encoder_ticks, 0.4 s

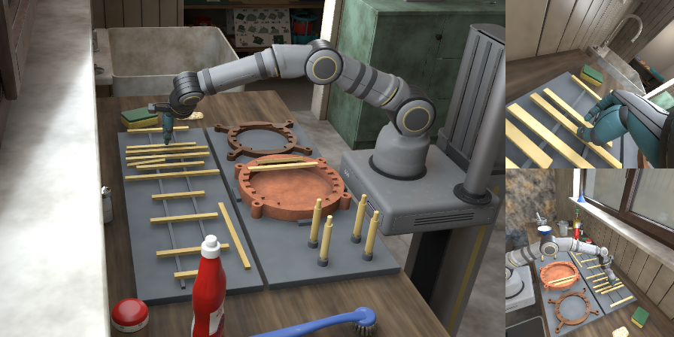R joints 11 57 2 53 -42 62 101, 634 -197 68, 15 0 -99, 0 -100 0, 7, tips 13 26 104, 13 53 105, 5 37 62. Torso joints 538. Base. Camera 793 1138 779, -25 -82 -51, -97 25 6
2169,2693,2069,2653,1566,2755,3200,7,13,26,104,13,53,105,5,37,62,538,0,0,2048

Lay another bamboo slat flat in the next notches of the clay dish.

2166,2688,2064,2679,1561,2736,3216,6,13,26,104,12,53,105,5,37,62,538,0,0,2048
